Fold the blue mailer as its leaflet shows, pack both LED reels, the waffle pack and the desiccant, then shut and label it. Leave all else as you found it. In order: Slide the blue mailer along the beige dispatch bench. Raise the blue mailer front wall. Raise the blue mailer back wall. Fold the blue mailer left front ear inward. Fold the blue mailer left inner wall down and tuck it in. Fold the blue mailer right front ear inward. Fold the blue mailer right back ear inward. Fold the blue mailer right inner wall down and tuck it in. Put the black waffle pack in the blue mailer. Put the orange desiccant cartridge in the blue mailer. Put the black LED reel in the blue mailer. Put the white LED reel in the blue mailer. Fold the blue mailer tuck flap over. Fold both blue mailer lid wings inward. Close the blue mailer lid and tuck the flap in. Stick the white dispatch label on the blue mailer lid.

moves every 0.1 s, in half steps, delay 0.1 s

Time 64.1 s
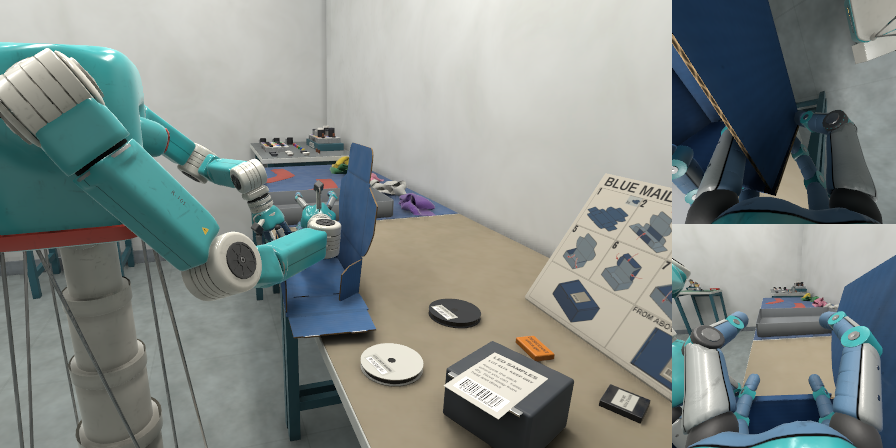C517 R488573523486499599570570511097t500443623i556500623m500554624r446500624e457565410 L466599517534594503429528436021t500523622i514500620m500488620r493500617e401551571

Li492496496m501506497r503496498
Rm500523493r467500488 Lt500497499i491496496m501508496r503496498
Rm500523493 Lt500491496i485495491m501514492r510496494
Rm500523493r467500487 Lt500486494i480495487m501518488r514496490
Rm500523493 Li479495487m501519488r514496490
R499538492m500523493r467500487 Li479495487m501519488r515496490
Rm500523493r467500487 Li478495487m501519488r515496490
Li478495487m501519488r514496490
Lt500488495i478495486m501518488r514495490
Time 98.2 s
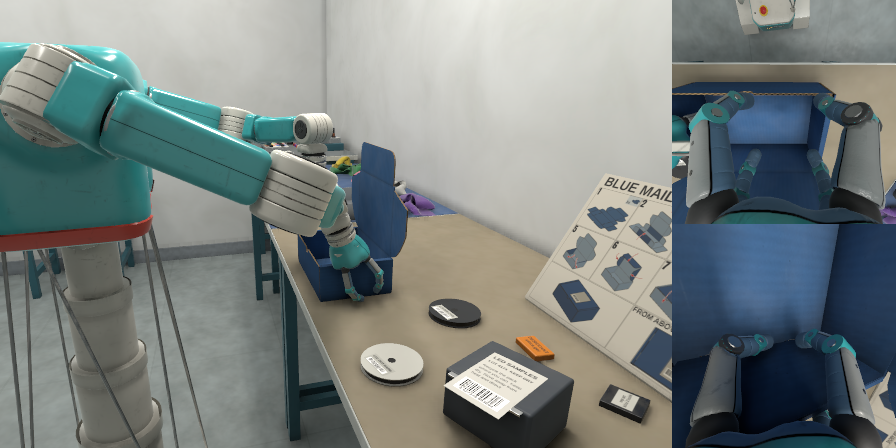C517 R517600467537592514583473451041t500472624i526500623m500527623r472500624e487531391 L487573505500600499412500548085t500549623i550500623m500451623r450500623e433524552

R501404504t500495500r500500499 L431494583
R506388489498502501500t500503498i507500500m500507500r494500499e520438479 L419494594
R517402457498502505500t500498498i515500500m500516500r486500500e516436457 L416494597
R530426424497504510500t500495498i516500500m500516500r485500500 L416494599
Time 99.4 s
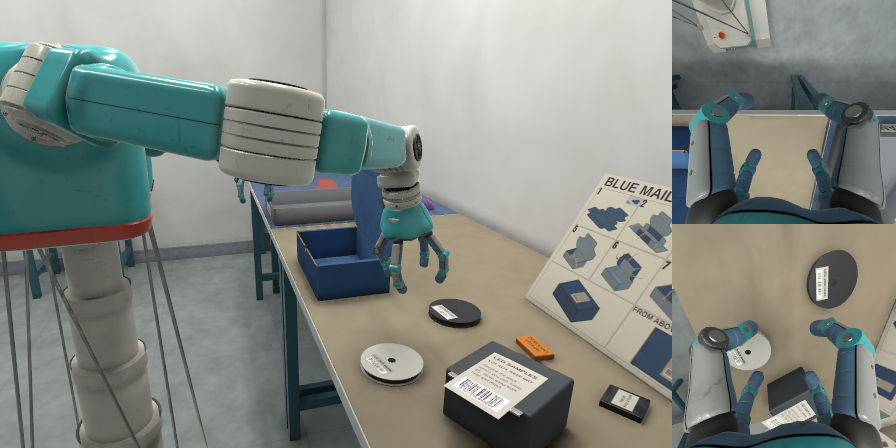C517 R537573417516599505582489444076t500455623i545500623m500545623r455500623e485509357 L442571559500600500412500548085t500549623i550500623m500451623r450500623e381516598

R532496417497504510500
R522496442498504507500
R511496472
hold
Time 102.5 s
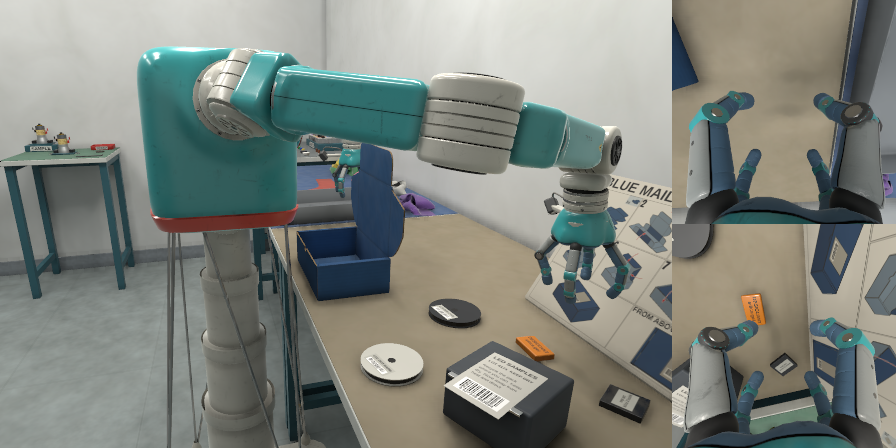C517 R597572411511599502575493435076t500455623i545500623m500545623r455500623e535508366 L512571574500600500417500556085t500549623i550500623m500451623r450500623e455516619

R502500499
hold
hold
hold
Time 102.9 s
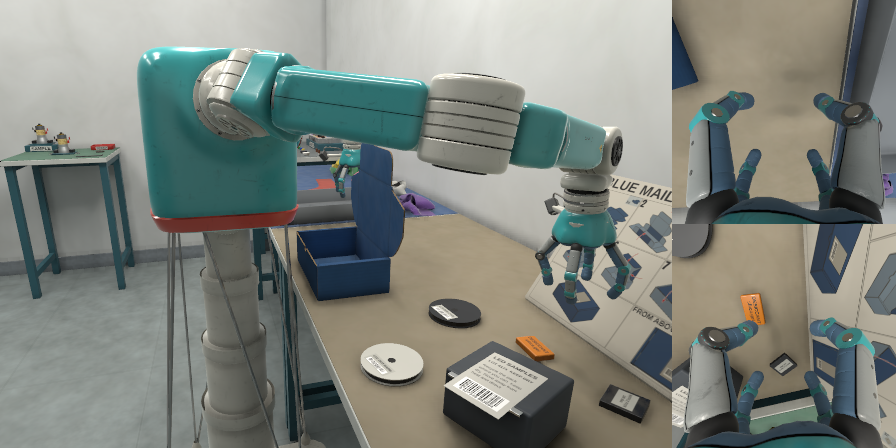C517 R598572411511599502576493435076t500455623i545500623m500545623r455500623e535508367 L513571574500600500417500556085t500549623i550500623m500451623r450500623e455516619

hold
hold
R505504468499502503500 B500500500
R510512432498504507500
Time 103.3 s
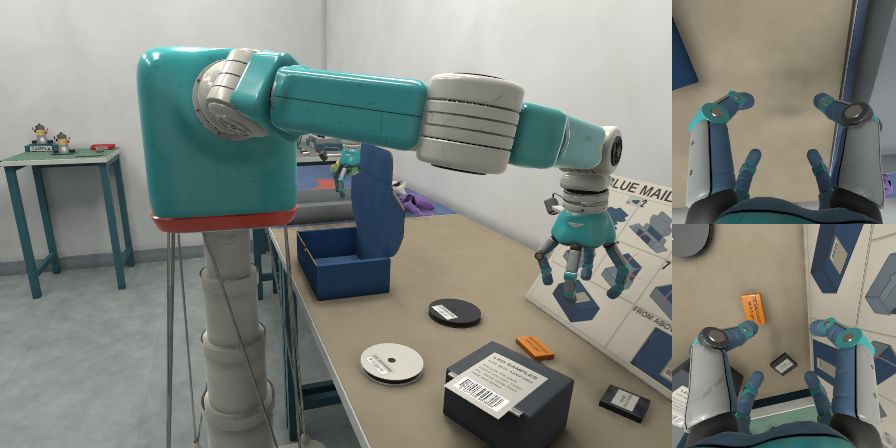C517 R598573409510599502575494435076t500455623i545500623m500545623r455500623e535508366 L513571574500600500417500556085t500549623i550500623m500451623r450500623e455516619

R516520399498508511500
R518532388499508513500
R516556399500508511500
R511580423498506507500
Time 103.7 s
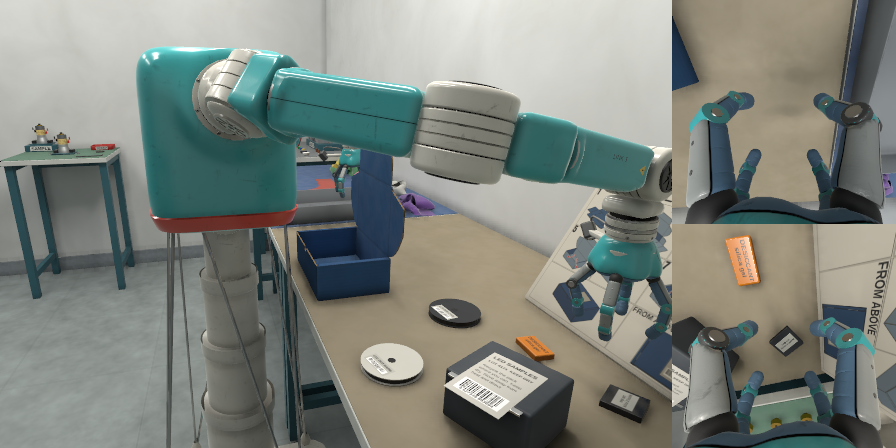C517 R602581387502600501572500430076t500455623i545500623m500545623r455500623e534512365 L513571574500600500417500556085t500549623i550500623m500451623r450500623e455516619

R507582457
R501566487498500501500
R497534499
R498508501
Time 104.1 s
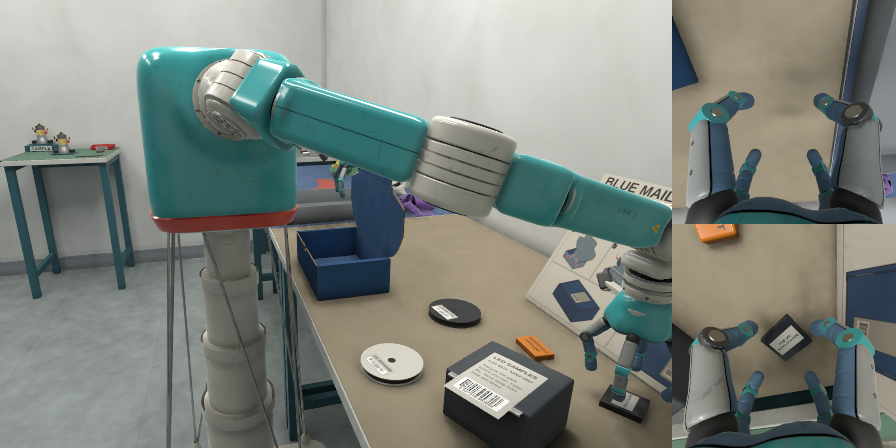C517 R603595381500600500571500430076t500455623i545500623m500545623r455500623e535520370 L513571574500600500417500556085t500549623i550500623m500451623r450500623e455516619

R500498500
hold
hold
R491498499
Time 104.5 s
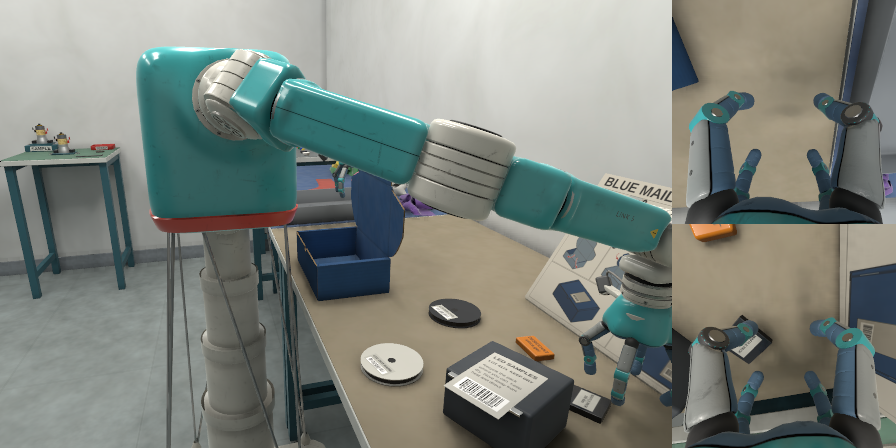C517 R603595382500600500571500430076t500455623i545500623m500545623r455500623e535520370 L513571574500600500417500556085t500549623i550500623m500451623r450500623e455516619

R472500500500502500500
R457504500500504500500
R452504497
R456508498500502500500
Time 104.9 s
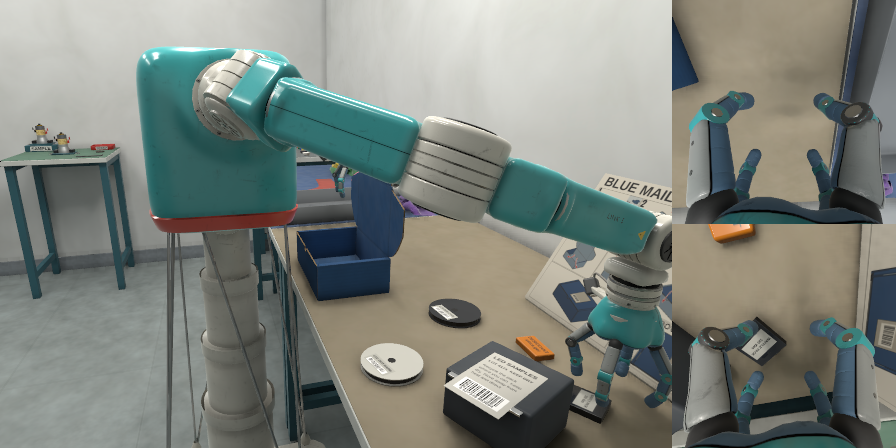C517 R597596382500600500570500428076t500455623i545500623m500545623r455500623e532519365 L513571574500600500417500556085t500549623i550500623m500451623r450500623e455516619

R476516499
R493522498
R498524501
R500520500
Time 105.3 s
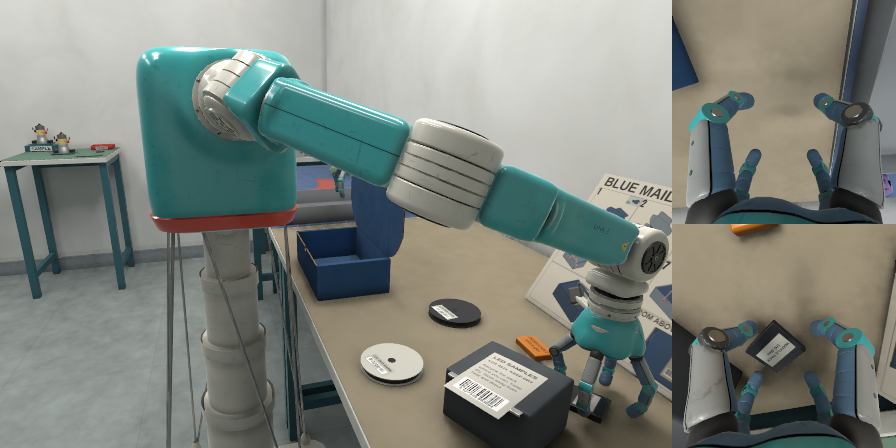C517 R593601381500600500569500428076t500455623i545500623m500545623r455500623e529521362 L513571574500600500417500556085t500549623i550500623m500451623r450500623e455516619

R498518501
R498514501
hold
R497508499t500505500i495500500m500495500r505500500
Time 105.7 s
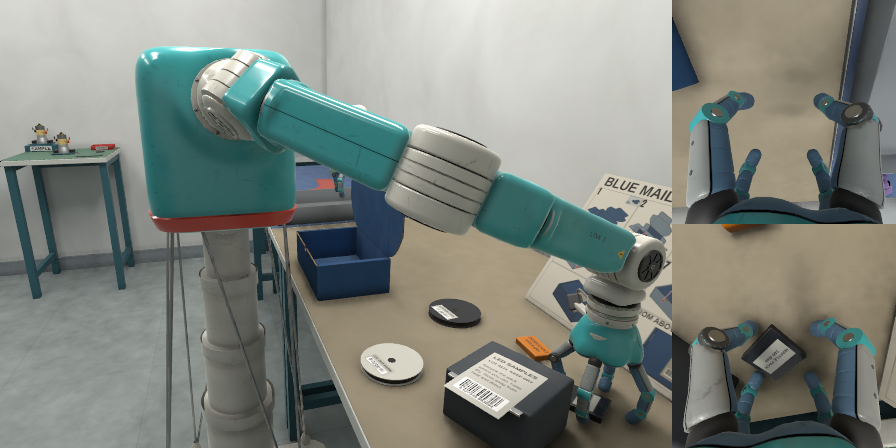C517 R593603381501600500569499428076t500455623i544500623m500545623r455500623e529522362 L512571574500600500417500556085t500549623i550500623m500451623r450500623e455516619

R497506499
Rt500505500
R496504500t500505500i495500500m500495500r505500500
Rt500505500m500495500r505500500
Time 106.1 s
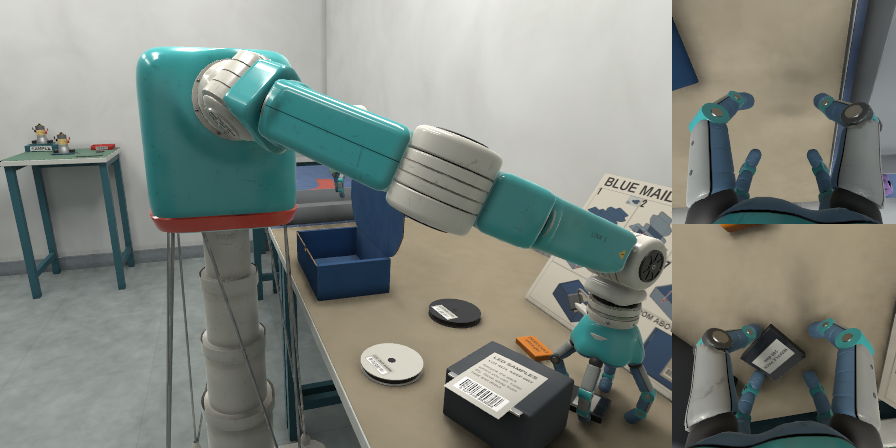C517 R593603381501600500569499428068t500461623i542500623m500542623r459500623e529522362 L513571574500600500417500556085t500549623i550500623m500451623r450500623e455516619

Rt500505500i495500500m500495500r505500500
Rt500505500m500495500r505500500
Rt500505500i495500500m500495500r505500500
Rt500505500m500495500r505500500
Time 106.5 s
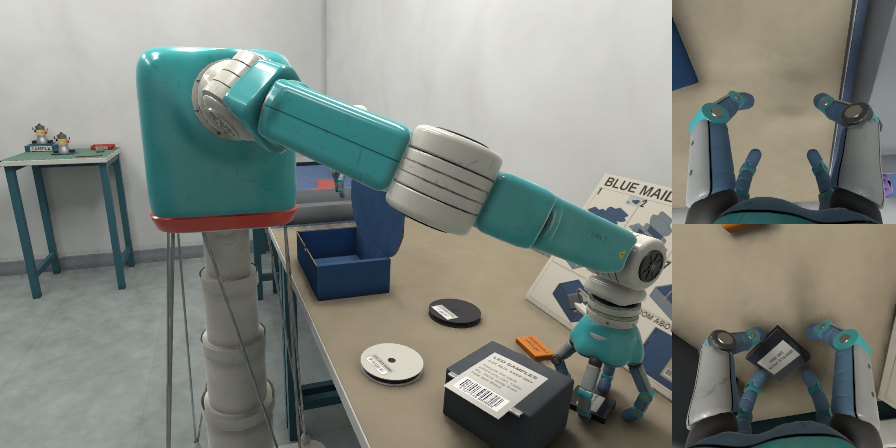C517 R593603381501600500569499428059t500466623i539500623m500539623r463500623e529522362 L513571574500600500417500556085t500549623i550500623m500451623r450500623e455516619

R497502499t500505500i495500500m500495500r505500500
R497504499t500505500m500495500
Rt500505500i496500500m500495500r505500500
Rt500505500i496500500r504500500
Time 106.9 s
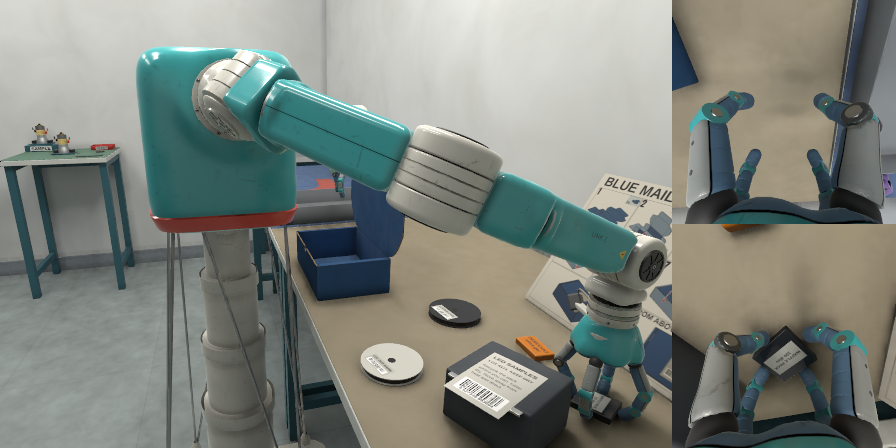C517 R593603381501600500569500428050t500472623i535500623m500535623r468500623e529522362 L513571574500600500417500556085t500549623i550500623m500451623r450500623e455516619

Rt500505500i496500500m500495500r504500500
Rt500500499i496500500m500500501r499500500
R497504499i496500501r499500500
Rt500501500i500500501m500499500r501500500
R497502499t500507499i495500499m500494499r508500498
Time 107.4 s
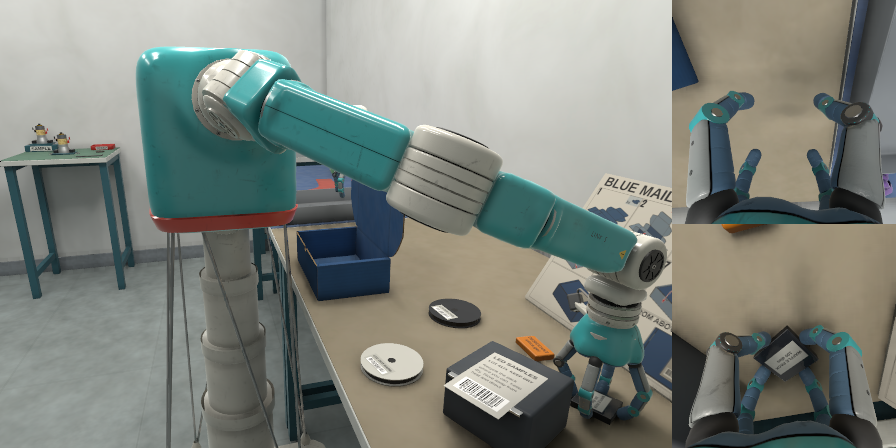C517 R593603382501600500569500428049t500472623i531500623m500535623r468500623e529522362 L513571574500600500417500556085t500549623i550500623m500451623r450500623e455516619

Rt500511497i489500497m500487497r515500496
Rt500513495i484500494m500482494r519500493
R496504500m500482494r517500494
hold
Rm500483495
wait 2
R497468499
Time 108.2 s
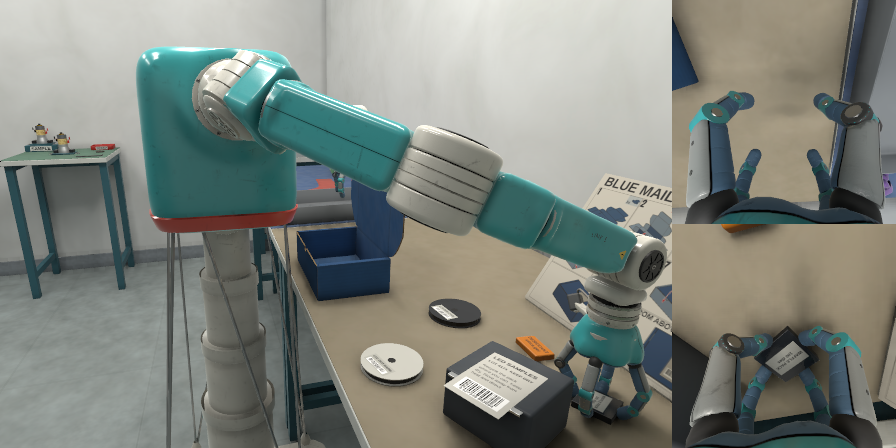C517 R593603382500600500569500428045t500475623i530500622m500534623r471500623e529522362 L513571574500600500417500556085t500549623i550500623m500451623r450500623e455516619

R493438503500496500500
R475424523500480500500
R449432546500460500500
R433454558500446500500
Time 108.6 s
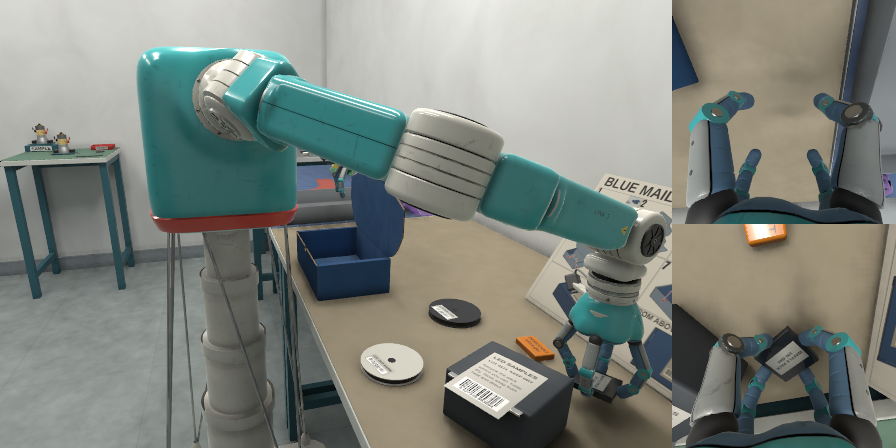C517 R590593383500600500574500432045t500474623i530500622m500534623r471500623e527516358 L513571574500600500417500556085t500549623i550500623m500451623r450500623e455516619

R424478564501440502500
R423492567501440502500
R426494568502440499500
R424496568503438501500
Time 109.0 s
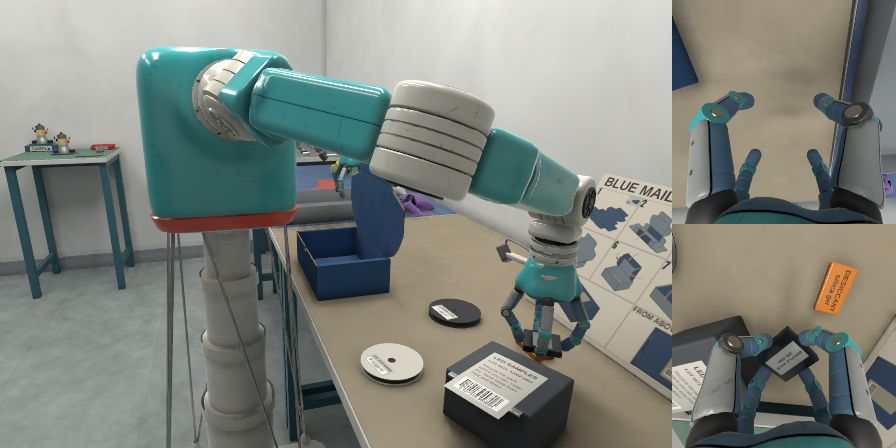C517 R573587399500600499597499474045t500474623i530500622m500534623r471500623e522510353 L513571574500600500417500556085t500549623i550500623m500451623r450500623e455516619

R424496568501438502500e503498501
R424496568500440500500e510500509
R424496568500440500500
R424496568501438502500
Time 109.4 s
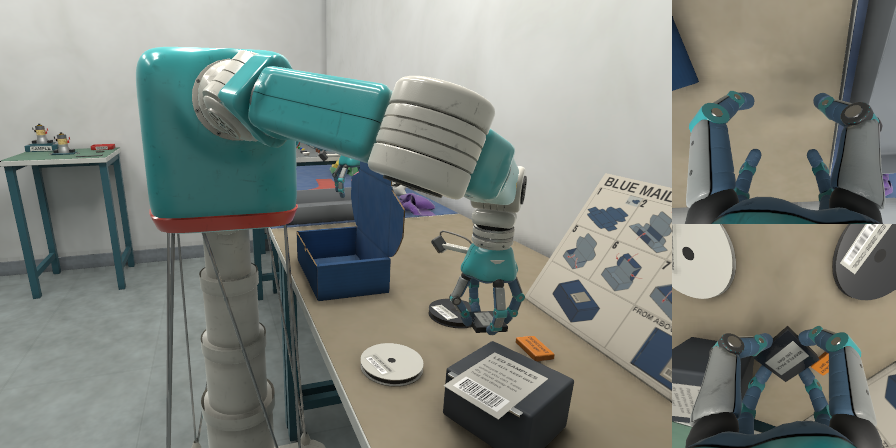C517 R557587413501600500598499520045t500474623i530500622m500534623r471500623e524511354 L513571574500600500417500556085t500549623i550500623m500451623r450500623e455516619

R424496568501438502500
R424496568501440502500
R424494568500440500500
R420488574500446500500
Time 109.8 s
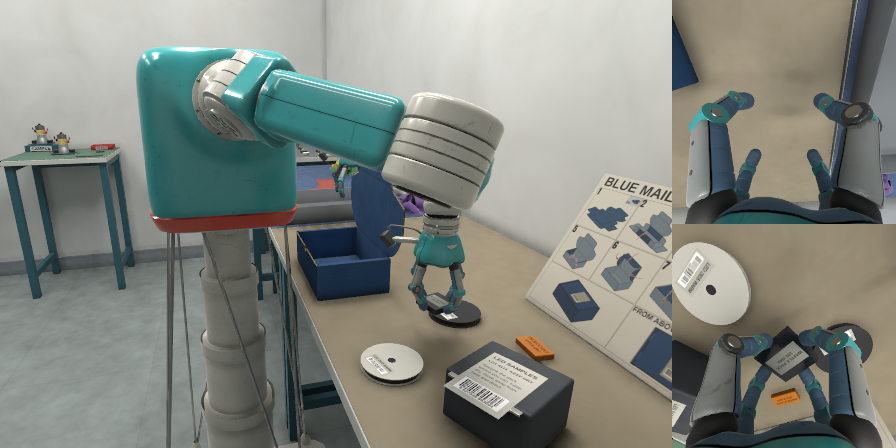C517 R541586428500600500579500561045t500475623i530500622m500534623r471500623e529516361 L513571574500600500417500556085t500549623i550500623m500451623r450500623e455516619

R414480583501454502500
R416468587
R421456589500500500500
R431450593500516500500
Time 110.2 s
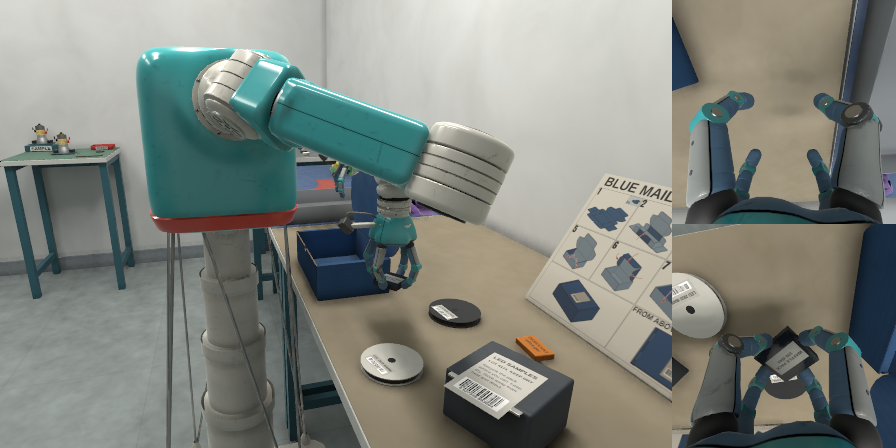C517 R523582446500600500561501579045t500475623i530500622m500534623r471500623e538524378 L513571574500600500417500556085t500549623i550500623m500451623r450500623e455516619

R439452601500518500500e540522637
R453468611500500500500e531512645
R467486614500476500500
R479500596503466501500
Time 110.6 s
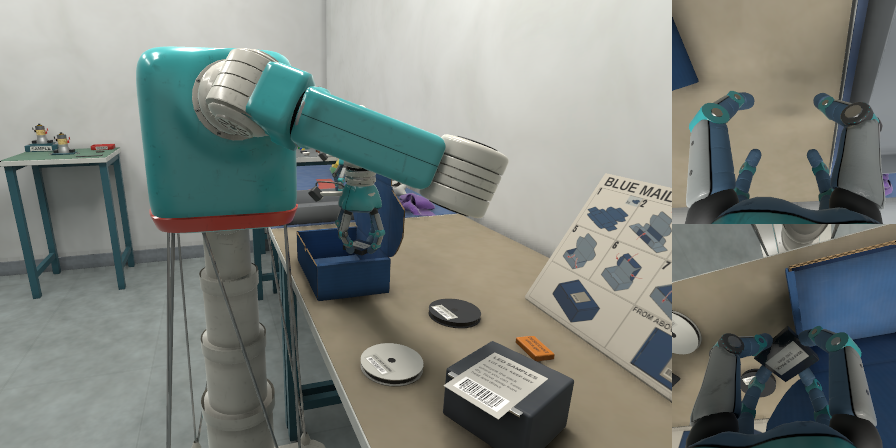C517 R511574468500600499563501577045t500475623i530500622m500534623r471500623e545527409 L513571574500600500417500556085t500549623i550500623m500451623r450500623e455517619

R489504571503470501500
R495502536502482499500
R498500511
hold
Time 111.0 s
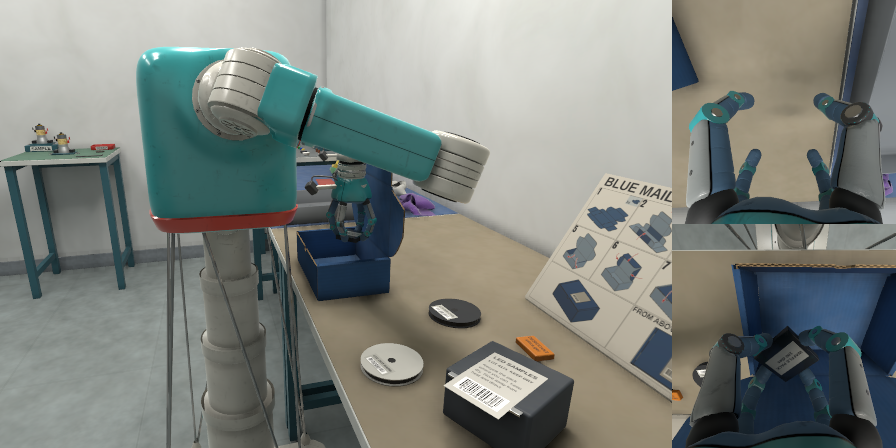C517 R509575481500600500549500587045t500475623i530500622m500534623r471500623e544527418 L513571574500600500417500556085t500549623i550500623m500451623r450500623e455516619

hold
hold
hold
hold
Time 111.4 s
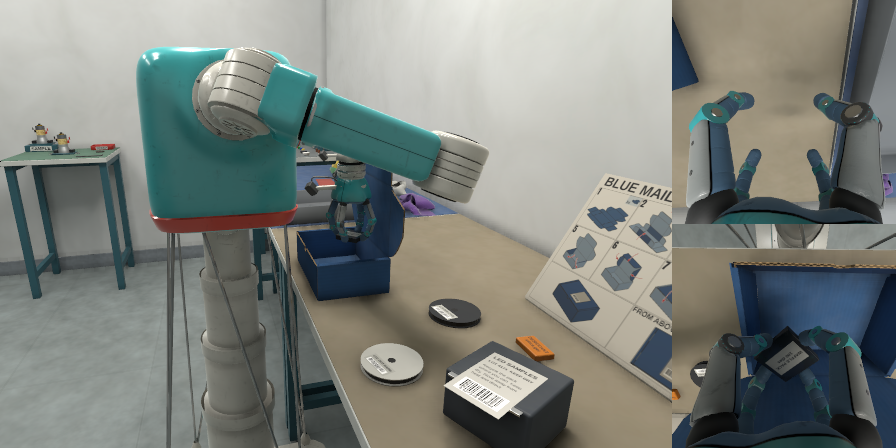C517 R509575481500600500549500587045t500475623i530500622m500534623r471500623e544528418 L513571574500600500417500556085t500549623i550500623m500451623r450500623e455516619

R499498498
Rt500511496m499483495r516501494
Rm499483495r516501494
Rm499483495r516501494
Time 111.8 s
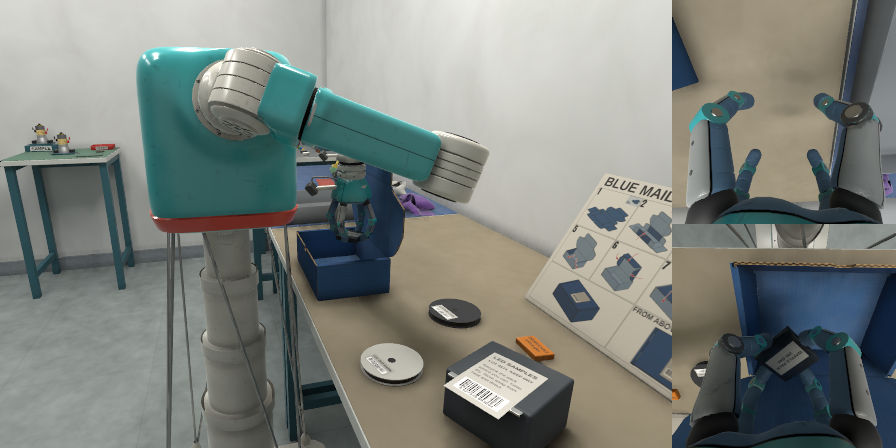C517 R510575481500600500549500587045t500474623i530500622m500534623r471500623e544528418 L513571574500600500417500556085t500549623i550500623m500451623r450500623e455516619

Rm499483495r516501494
R497508499i485501494m499483495r516501494
R496530501500502500500i485501494m499483495r516501494
R496554501m499483495r516501494
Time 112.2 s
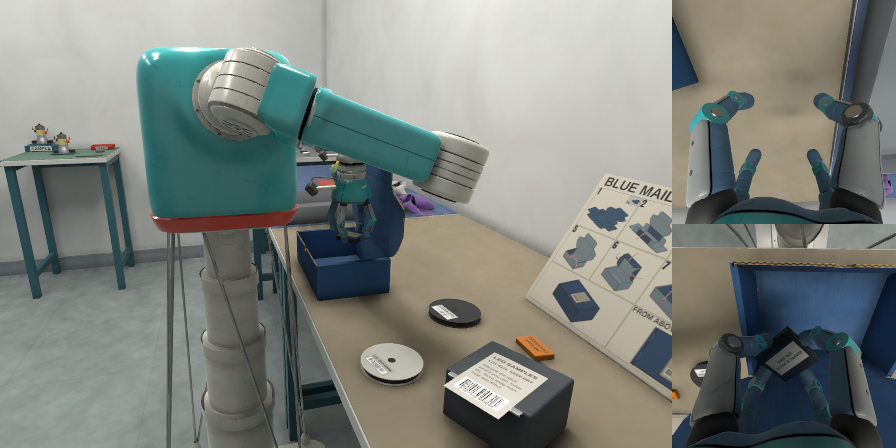C517 R509577481500600500549500587045t500474623i530500622m500534623r471500623e544529418 L513571574500600500417500556085t500549623i550500623m500451623r450500623e455516619

R497572503i485501495m499483495r516501494
R498582501i485501495m499483495r516501494
R497586499i485501495m498483495r516501494
R497570499i485501495m498483495r516501494
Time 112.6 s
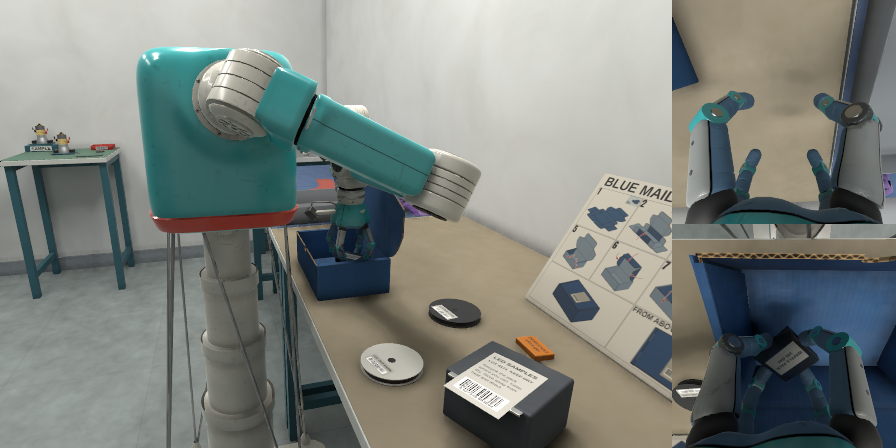C517 R509593481500600500550500587045t500474623i530500622m500534623r471500623e540538416 L513571574500600500417500556085t500549623i550500623m500451623r450500623e455516619

R497542499i485501495m498483495r516501494
R498516501t500506498i492500498m499491498r509500498
R498504501t500501500i499500500m500499500r501500500
Rt500498500i501500500m500501500r499500500
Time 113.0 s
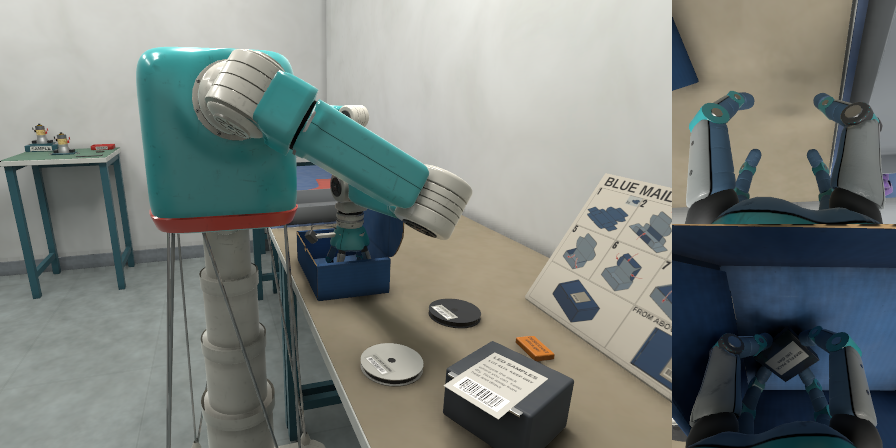C517 R509602481500600500550500587046t500474623i530500622m500534623r470500623e538541416 L513571574500600500417500556085t500549623i550500623m500451623r450500623e455516619

Rt500497500i503500500m500503500r497500500
Rt500496500i504500500m500504500r497500500
Rt500490500i508500500m500508500r492500500
Ri506500500m500505500r494500500
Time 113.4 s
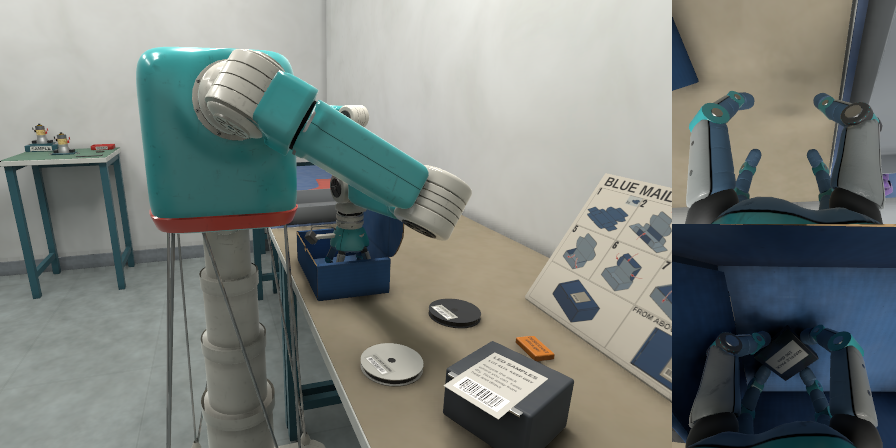C517 R509602481500600500550500587053t500470623i533500623m500537623r467500623e538541416 L513571574500600500417500556085t500549623i550500623m500451623r450500623e455516619

Ri503500500m500501500
Ri501500500m500498500
Rt500499500
Rm500498500
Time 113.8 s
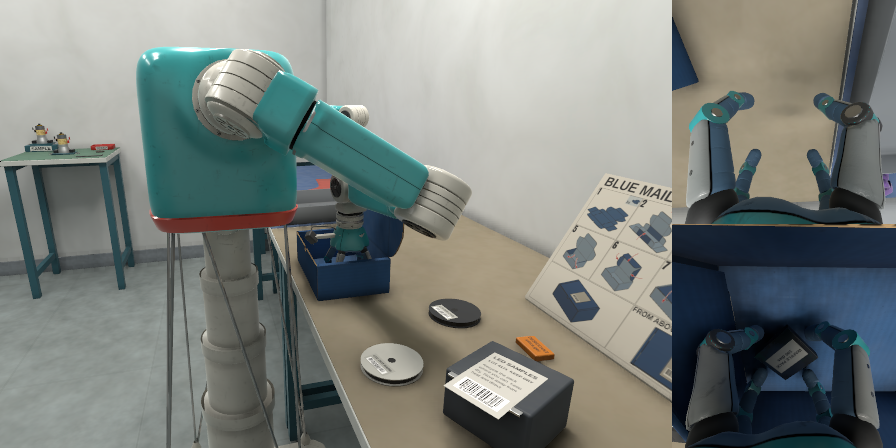C517 R509602481500600500550500587064t500462623i538500623m500540623r462500623e538541416 L513571574500600500417500556085t500549623i550500623m500451623r450500623e455516619

hold
hold
R499464498
R499426498
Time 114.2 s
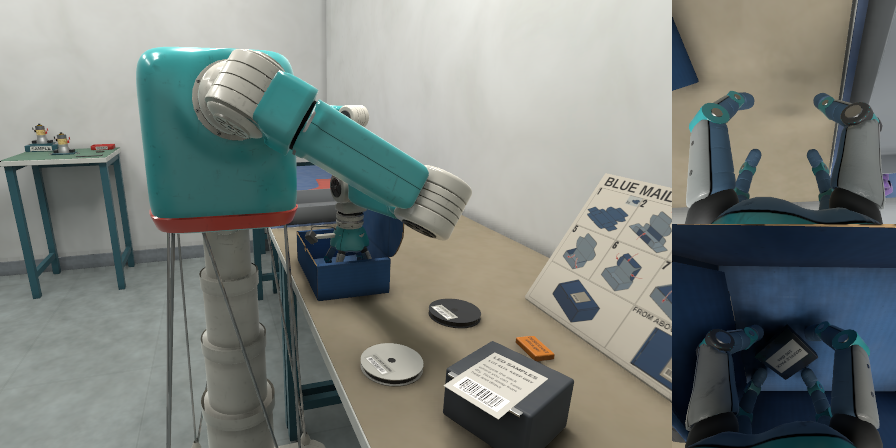C517 R509601481500600500550500587063t500462623i538500623m500539623r462500623e539540416 L513571574500600500417500556085t500549623i550500623m500451623r450500623e455517619

R502396495500498500500
R505384481498492501500t500496500i504500501m500504500r496500500
R515408440500478500500t500490500i510500501m500509500r491500500
R526450402500462500500t500491500r491500500
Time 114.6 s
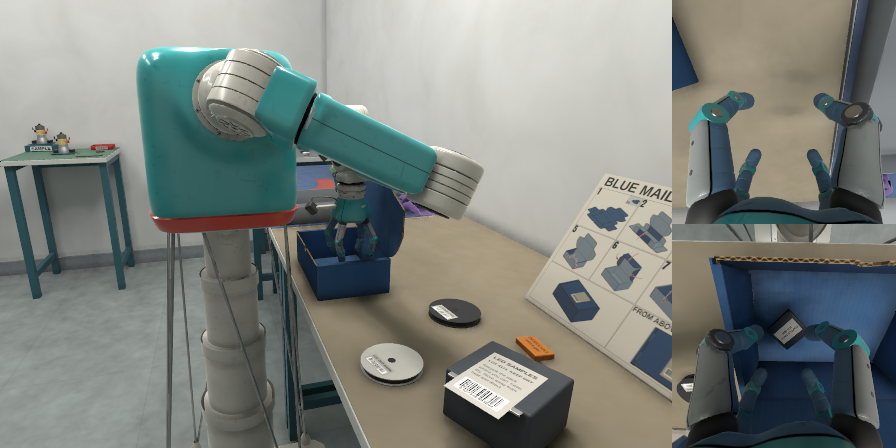C517 R510579478500600500545500589066t500460623i539500623m500540623r460500623e544529411 L513571574500600500417500556085t500549623i550500623m500451623r450500623e455516619

R534490379500454500500
R541510374500454500500
R557514381498458501500
R574506394497464499500
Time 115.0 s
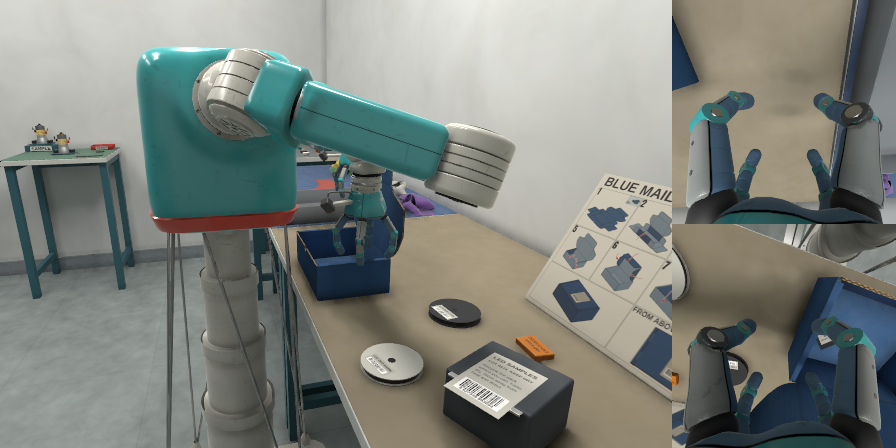C517 R518578453500600500515500599081t500453623i547500624m500547623r453500623e541519381 L513571574500600500417500556085t500549623i550500623m500451623r450500623e455517619

R592496406499474498500
R604492419500480500500
R615492432500484500500
R619496443500488500500
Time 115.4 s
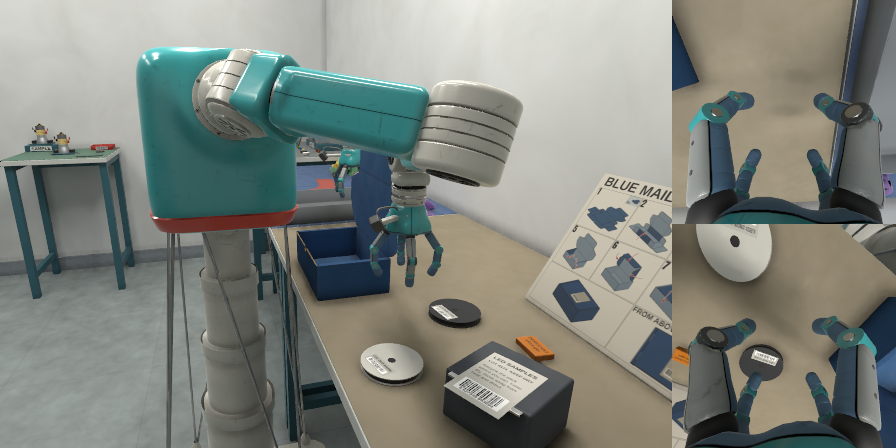C517 R539578434500600500496500600081t500453623i548500624m500547623r453500623e532507363 L513571574500600500417500556085t500549623i550500623m500451623r450500623e455516619

R626498449499488498500e495478491
R626502455497488499500e507488506
R627504457497490499500
R623510458500490500500
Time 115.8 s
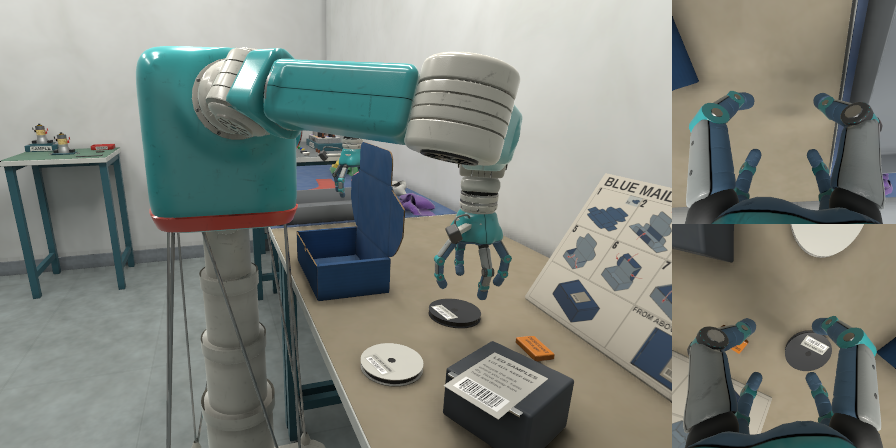C517 R566578423500600500488500599081t500453623i548500624m500547623r453500623e533505363 L513571574500600500417500556085t500549623i550500623m500451623r450500623e455517619

R606536463500492500500
R583566470499494498500
R545576483
R513566495499498498500
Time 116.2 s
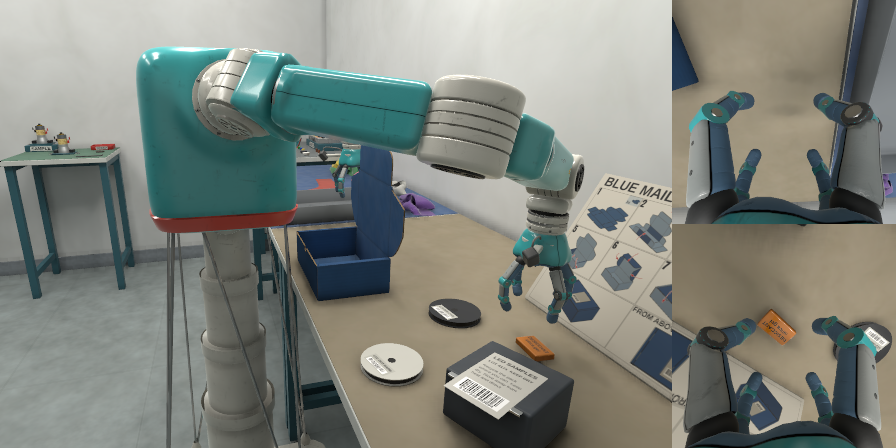C517 R587588416499600500483500599081t500453623i548500624m500547623r453500623e537513371 L513571574500600500417500556085t500549623i550500623m500451623r450500623e455516619

R497538499
R496512500
hold
hold
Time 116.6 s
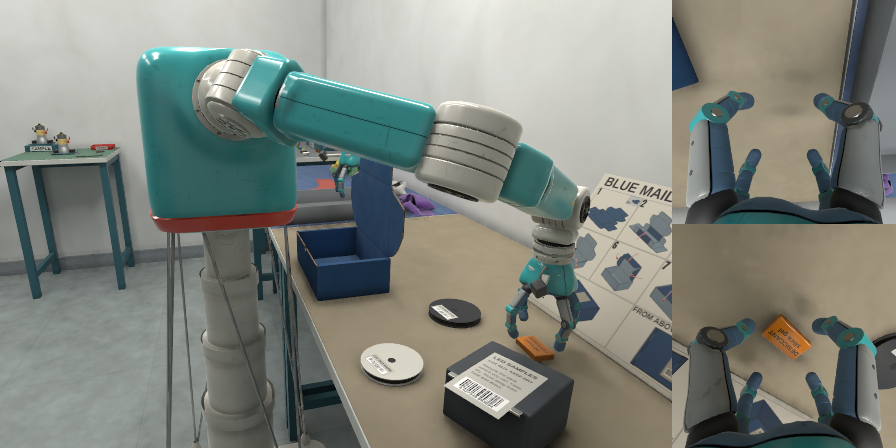C517 R588595416500600500483500598081t500453623i548500624m500547623r453500623e537516372 L513571574500600500417500556085t500549623i550500623m500451623r450500623e455516619

R499506498500502500500
R499524496502504499500
R499534496
R499528498
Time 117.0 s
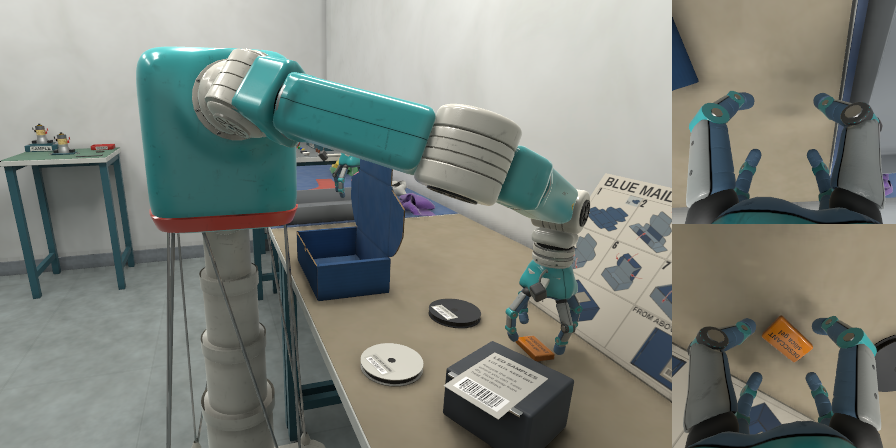C517 R588599415500600500484500599081t500453623i548500624m500547623r453500623e537519372 L513571574500600500417500556085t500549623i550500623m500451623r450500623e455516619

R499520498
R497518499
R498514501
R498512501
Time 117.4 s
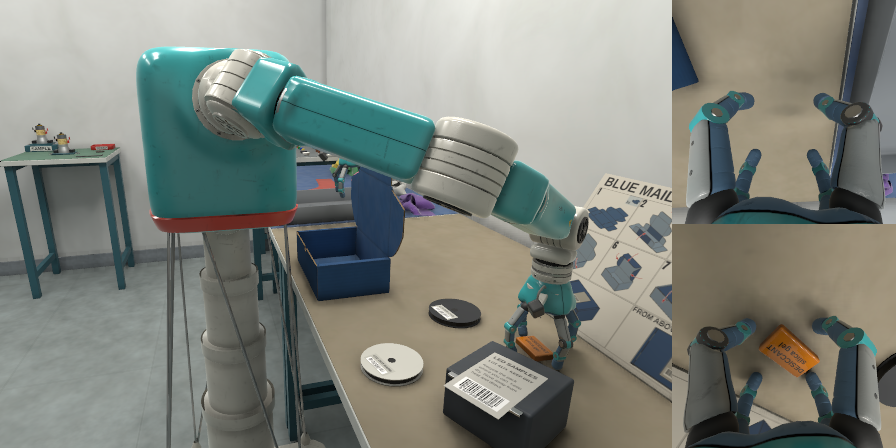C517 R588603415500600500484500599081t500453623i548500623m500547623r453500623e537520373 L513571574500600500417500556085t500549623i550500623m500451623r450500623e455516619

R496508501t500505500i495500500m500495500r505500500
R496506500
R496504500t500505500m500495500r505500500
Rt500505500i495500500m500495500r505500500
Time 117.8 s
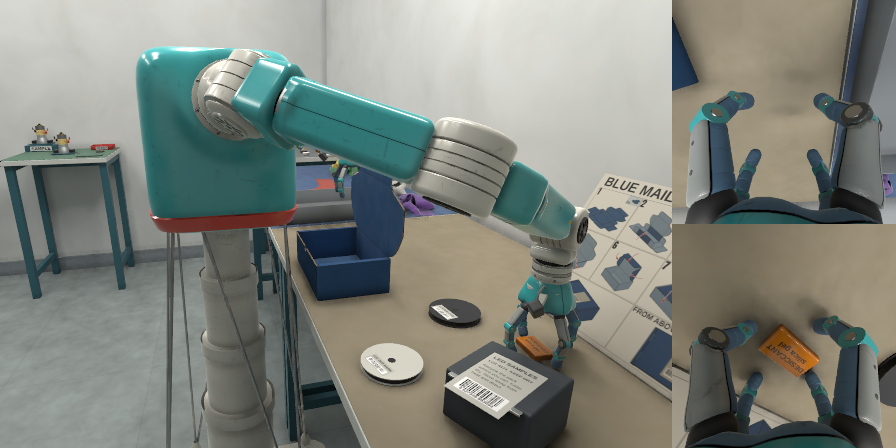C517 R588603415500600501484499599075t500456623i547500623m500545623r454500623e537520373 L513571574500600500417500556085t500549623i550500623m500451623r450500623e455516619

R497502499t500505500i495500500m500495500r505500500
Rt500505500i495500500m500495500r505500500
Rt500505499i495500500m500495500r505500500
R497504499t500505499i495500500m500495500r505500500
